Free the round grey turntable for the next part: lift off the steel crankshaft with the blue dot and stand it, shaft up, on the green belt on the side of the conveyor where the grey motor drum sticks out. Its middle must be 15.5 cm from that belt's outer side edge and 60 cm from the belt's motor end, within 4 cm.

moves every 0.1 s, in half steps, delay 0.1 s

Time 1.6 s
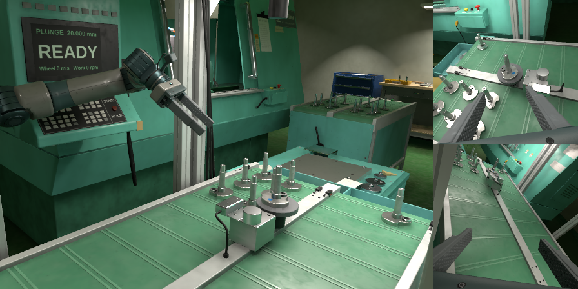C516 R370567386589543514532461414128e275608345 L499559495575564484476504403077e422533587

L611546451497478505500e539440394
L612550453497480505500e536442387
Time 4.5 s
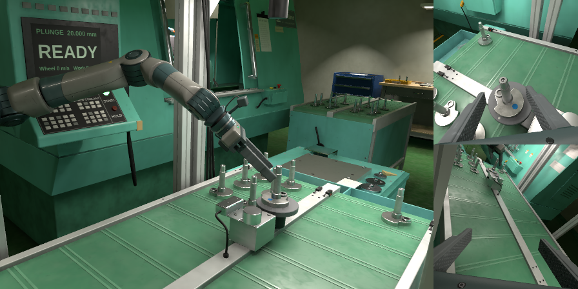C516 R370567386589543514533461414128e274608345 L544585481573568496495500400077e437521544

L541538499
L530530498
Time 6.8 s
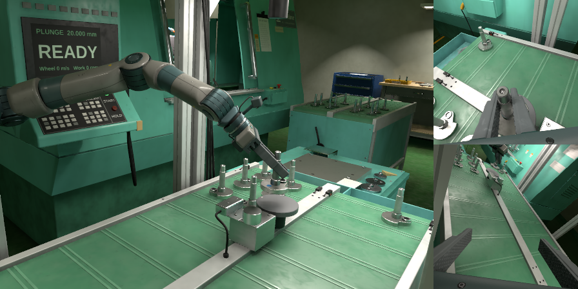C516 R370567386589543514533461414128e274608345 L551581479573568497496500400020e437520537

L482474495
hold
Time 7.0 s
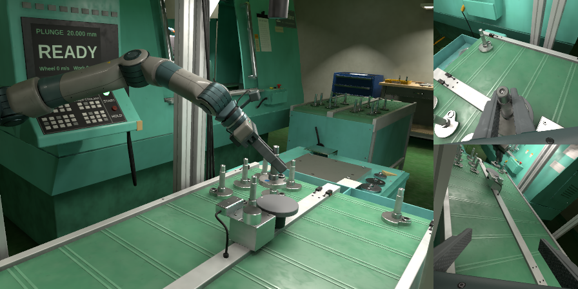C516 R370567386589543514533461414128e274608345 L550579479573568497496501400020e437519537

hold
hold
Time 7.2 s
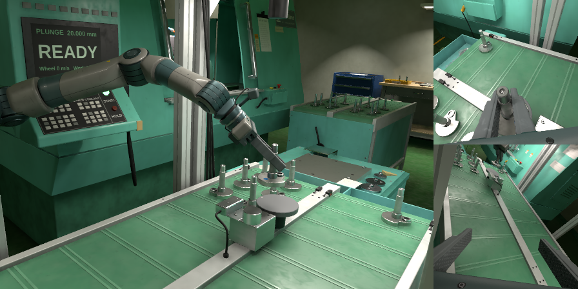C516 R370567386589543514533461414128e274608345 L549578479573568497496500400020e436518537

hold
L494492499500502500500
L492492498
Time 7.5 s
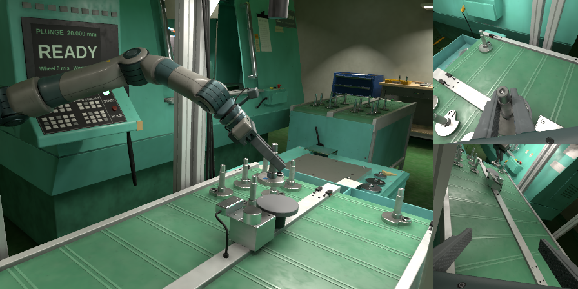C516 R370567386589543514533461414128e274608345 L549578479573568497496500400020e436518538

L477490492
L457488486500504500500
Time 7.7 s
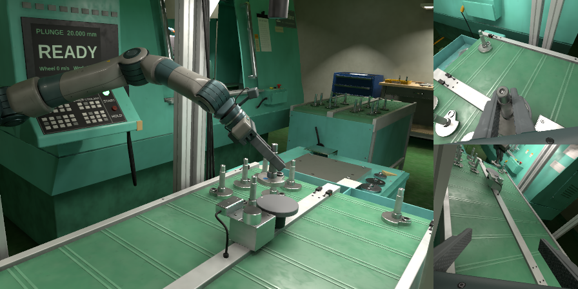C516 R370567386589543514533461414128e274608345 L548578478573568497495500400020e436518538

L430486474500508500500
L405484465500512500500
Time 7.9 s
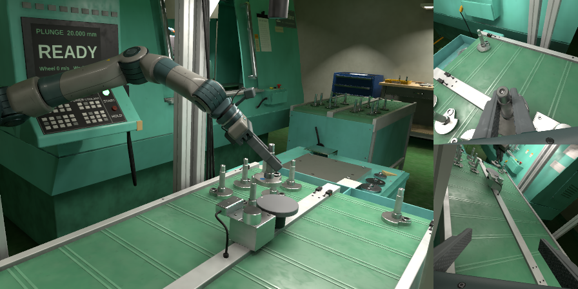C516 R370567386589543514533461414128e274608345 L545578477573568496494501400020e436517539

L383486455500516500500
L368488449499520502500
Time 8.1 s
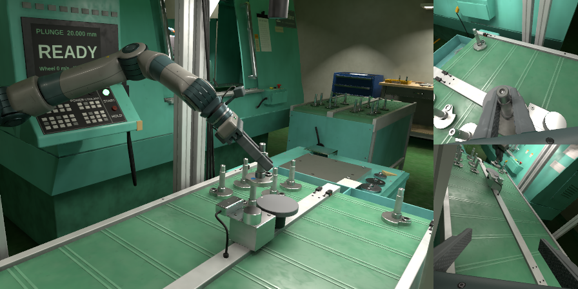C516 R370567386589543514533461414128e274608345 L538577474573568493491500400020e435515542

L361492446499524502500e482480542
L358496444499526502500e485488540
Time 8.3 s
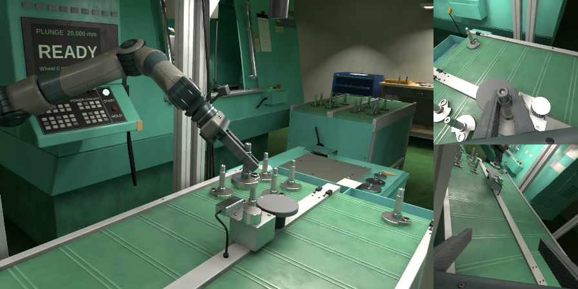C516 R370567386589543514533461414128e274608345 L527576470572568489485500401020e433512546

L358500444500530500500
L358504444500530500500
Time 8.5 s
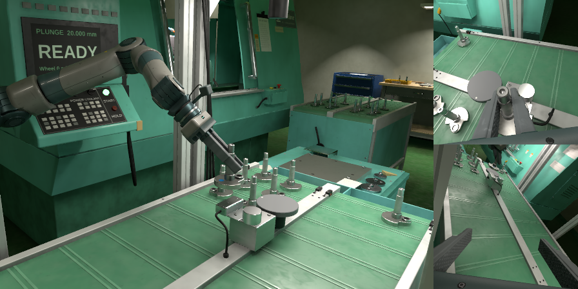C516 R370567386589543514533461414128e274608345 L513577464571568482475500403020e431510552

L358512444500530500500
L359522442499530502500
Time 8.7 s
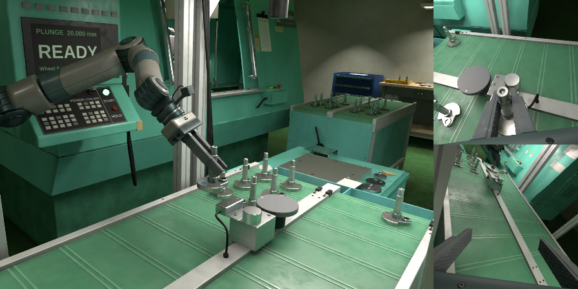C516 R370567386589543514533461414128e274608345 L502578459570568476467500406020e430509554

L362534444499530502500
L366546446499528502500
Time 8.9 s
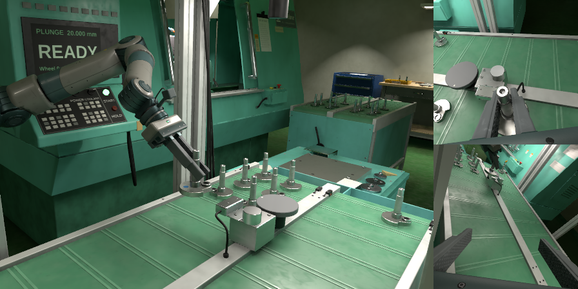C516 R370567386589543514533461414128e274608345 L491581455567568470459500409020e429509555

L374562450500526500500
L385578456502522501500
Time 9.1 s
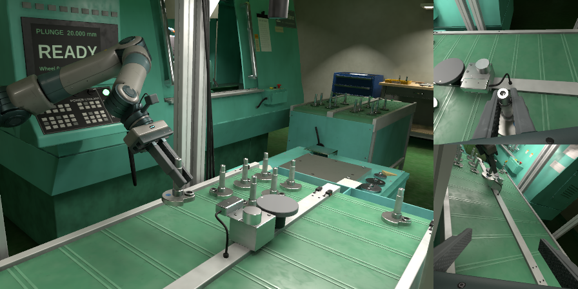C516 R370567386589543514533461414128e274608345 L480584450565567465453500412008e430510554

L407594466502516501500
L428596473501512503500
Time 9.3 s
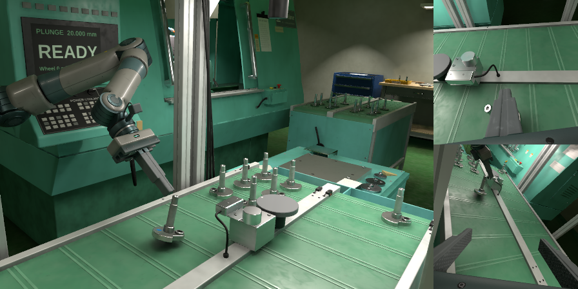C516 R369567386589543514533461414128e274608345 L472592447563568462448500414000e432512551

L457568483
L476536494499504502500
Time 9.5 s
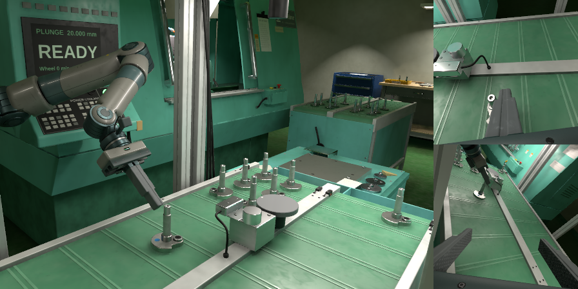C516 R370567386589543514533461414128e274608345 L468598445562568461446500416000e433514549

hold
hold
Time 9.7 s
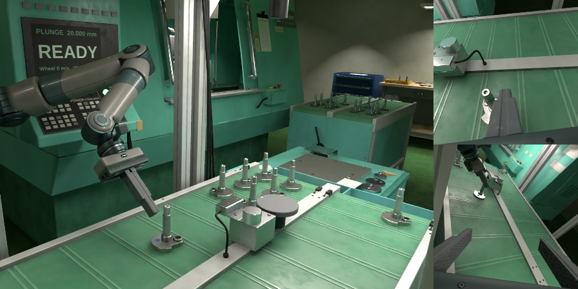C516 R370567386589543514533461414128e274608345 L467601445561568460446500416000e434516547

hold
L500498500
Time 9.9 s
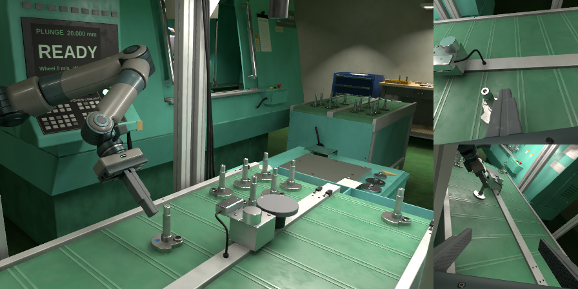C516 R370567386589543514533461414128e274608345 L466601445561568460445500416000e434517548

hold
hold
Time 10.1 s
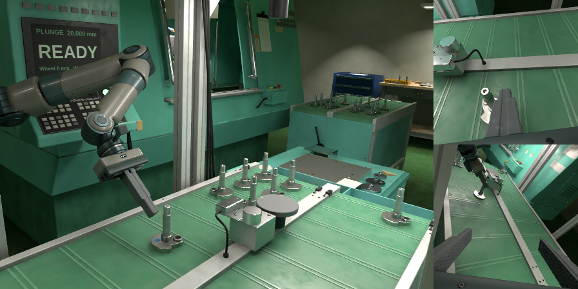C516 R370567386589543514533461414128e274608345 L467601445561568460445500416000e434517548

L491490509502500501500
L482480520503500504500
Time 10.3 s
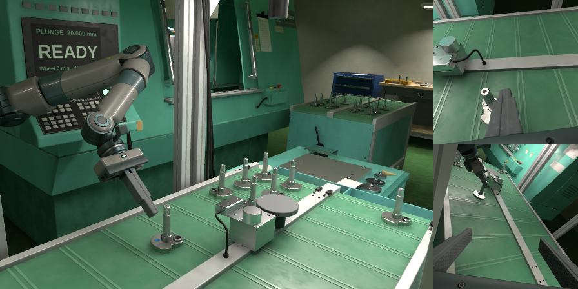C516 R370567386589543514533461414128e274608345 L467601445561568460445500416000e434517548

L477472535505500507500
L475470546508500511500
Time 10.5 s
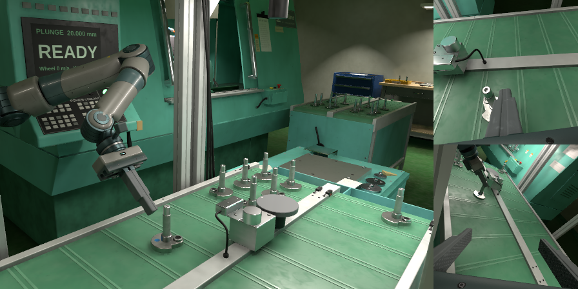C516 R370567386589543514533461414128e274608345 L465599447560570461445500416000e433515550

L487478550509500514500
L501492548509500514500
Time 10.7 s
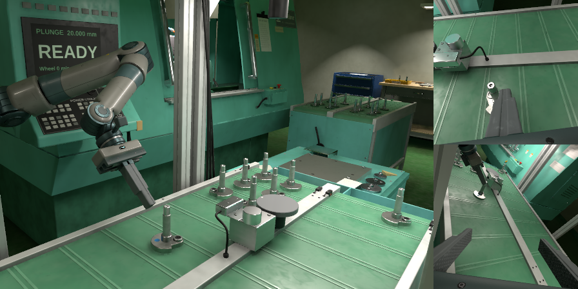C516 R370567386589543514533461414128e274608345 L463597451557573462445500416000e431513554

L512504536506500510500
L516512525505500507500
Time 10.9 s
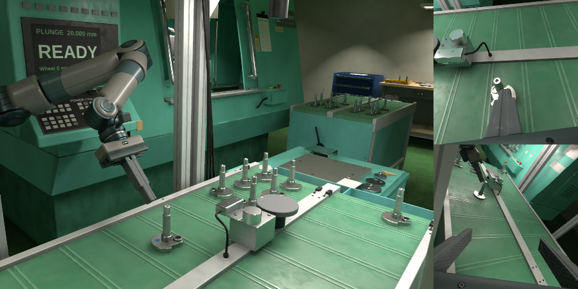C516 R370567386589543514533461414128e274608345 L464597455555576464445500416000e430513558

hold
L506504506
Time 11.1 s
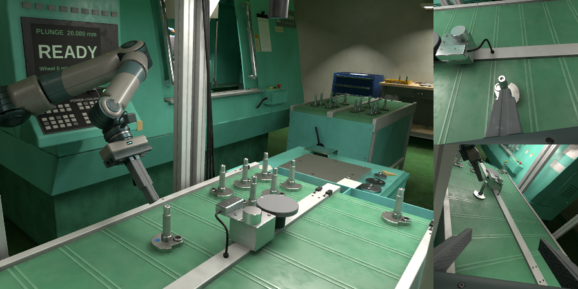C516 R370567386589543514533461414128e274608345 L465598456554577465445500416000e430513558

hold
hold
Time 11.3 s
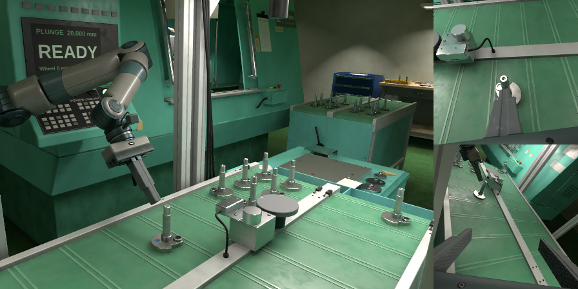C516 R370567386589543514533461414128e274608345 L466598456553577465445500416000e430513559

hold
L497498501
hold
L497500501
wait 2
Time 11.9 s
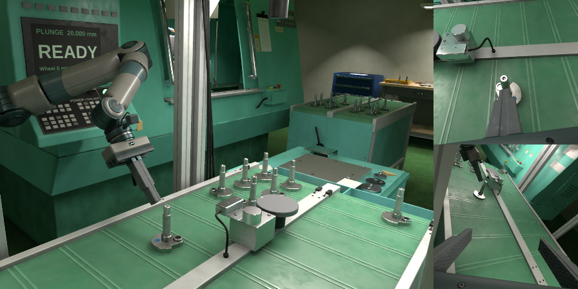C516 R370567386589543514533461414128e274608345 L466599457553577465445500416000e430513559

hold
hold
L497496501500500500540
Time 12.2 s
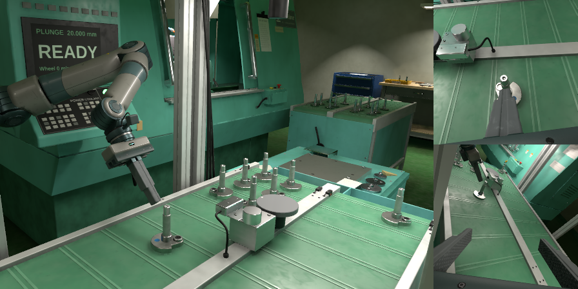C516 R370567386589543514533461414128e274608345 L466599457553577465445500416000e430513559

L497496501500500500540
L497496501500500500540
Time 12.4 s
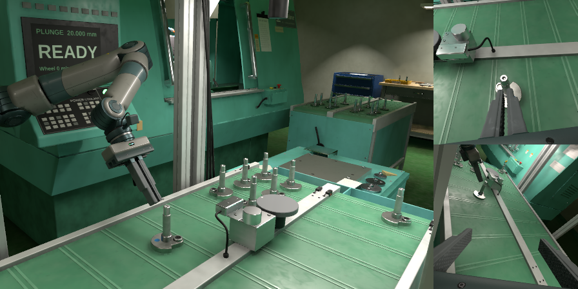C516 R370567386589543514533461414128e274608345 L466599457553577465445500416022e430513559

L497498501500500500540
hold
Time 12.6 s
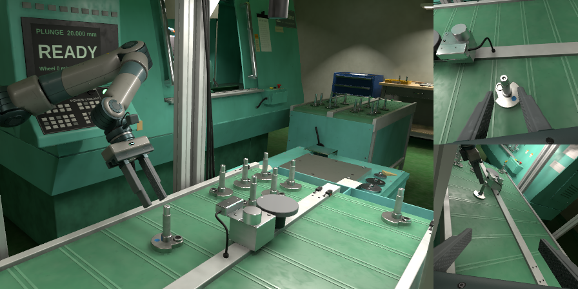C516 R370567386589543514533461414128e274608345 L466599457553577465445500416061e430513559

hold
L504506497
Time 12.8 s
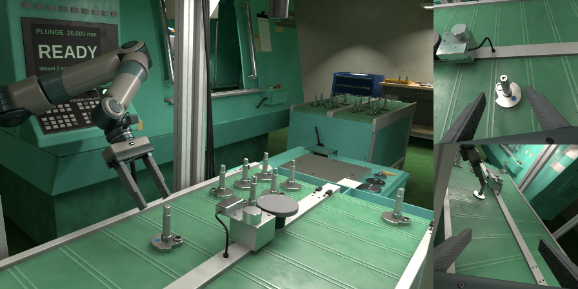C516 R370567386589543514533461414128e274608345 L466599457553577465445500416077e430513559

L514518491
L526536482
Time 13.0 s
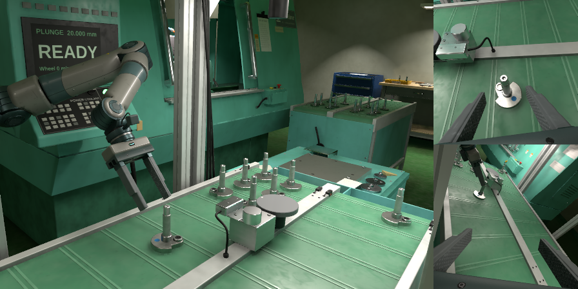C516 R370567386589543514533461414128e274608345 L466599456553577465445500416077e430513558

L539554473
L544562469
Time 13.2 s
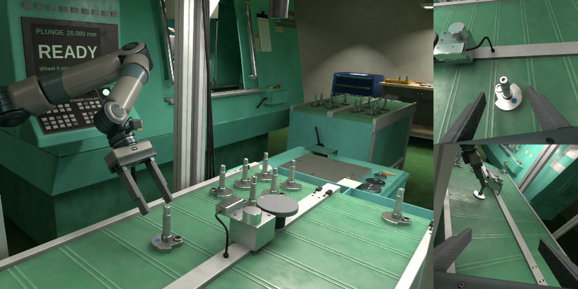C516 R370567386589543514533461414128e274608345 L469602455553577465445500416077e431514557

L543562471
L537554474
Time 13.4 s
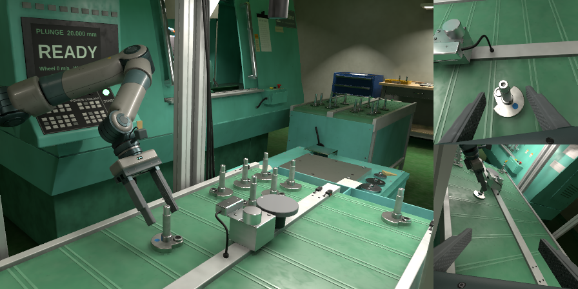C516 R370567386589543514533461414128e274608345 L473608452553577465445500416077e433517552

L528542481
L518528487
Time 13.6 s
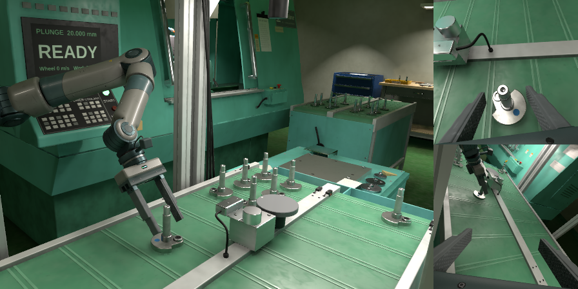C516 R370567386589543514533461414128e274608345 L476613450553577465445500416077e435519549

L510514494
hold
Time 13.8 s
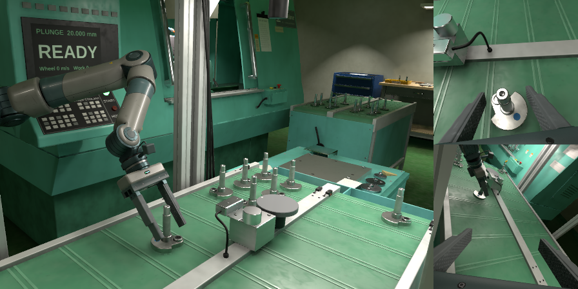C516 R370567386589543514533461414128e274608345 L478616449553577465445500416077e436521546

hold
hold
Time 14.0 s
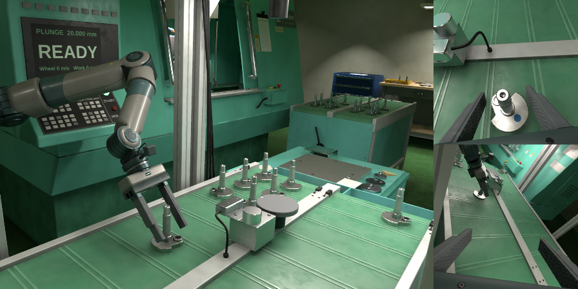C516 R370567386589543514533461414128e274608345 L478616449553577465445500416077e436521546

L497498501501502498460
L497498501500502500460
L497498501500500500460
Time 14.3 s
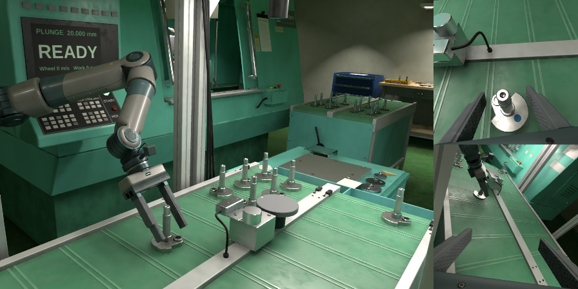C516 R370567386589543514533461414128e274608345 L478616449553577465445500416072e436521546

L497496501500500500460
hold
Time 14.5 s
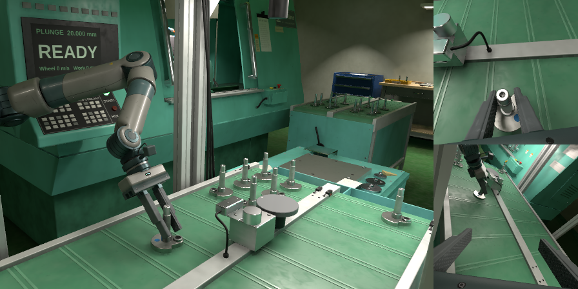C516 R370567386589543514533461414128e274608345 L478616449553577465445500417020e436521546

hold
hold
hold
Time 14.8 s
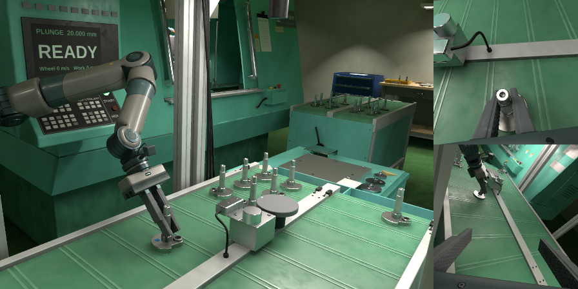C516 R370567386589543514533461414128e274608345 L478616449553577465445500417020e436521546

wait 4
L497484501
L496472500
L488458496
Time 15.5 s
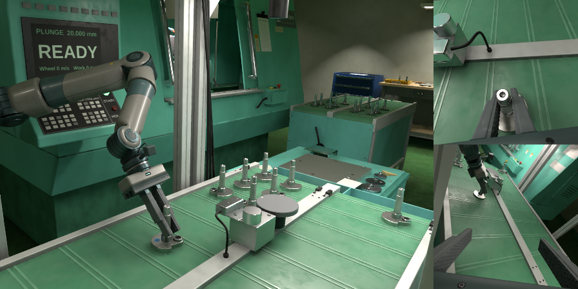C516 R370567386589543514533461414128e274608345 L478616449553577465445500417020e436521546

L480452494498498499500
L474456493
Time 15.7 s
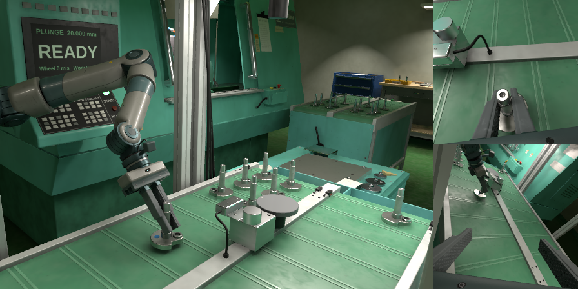C516 R370567386589543514533461414128e274608345 L477612448553577465445500417020e436520547

L476466494
hold
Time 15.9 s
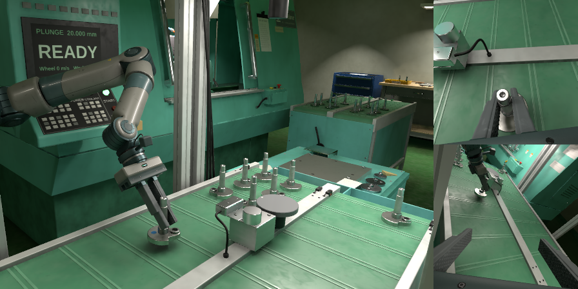C516 R370567386589543514533461414128e274608345 L476609448554577465445500416020e435518547

hold
L495492502
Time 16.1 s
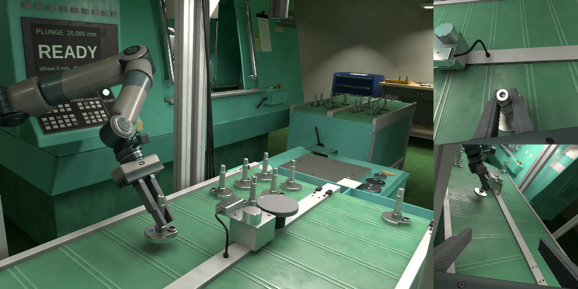C516 R370567386589543514533461414128e274608345 L474608447553577465445500416020e434517547

hold
hold
hold
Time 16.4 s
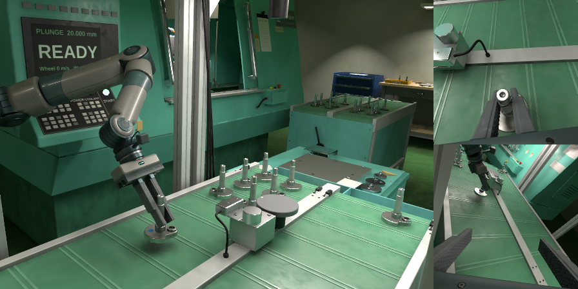C516 R370567386589543514533461414128e274608345 L474608447553577465445500416020e434517547

L482494495
L467494489
